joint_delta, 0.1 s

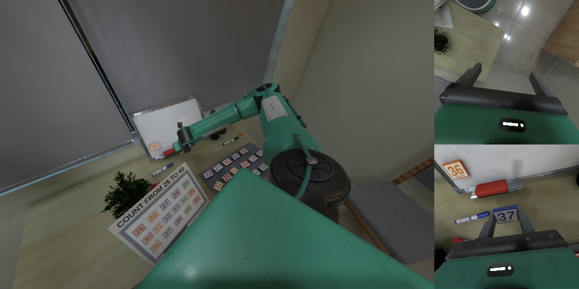R joints 81 60 -110 106 -137 56 82, 621 -372 869, 50 -13 -86, -26 -96 0, 51. L joints 154 65 -134 93 114 -105 21, 504 497 1304, 0 0 -100, 0 100 0, 110. Torso joints 691. Base. Head -50 45. Camera 107 -62 1484, 45 -54 -71, -77 -64 0

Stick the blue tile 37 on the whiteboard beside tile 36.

R479438516411417466543491 L500500500500500499500500 B500500500
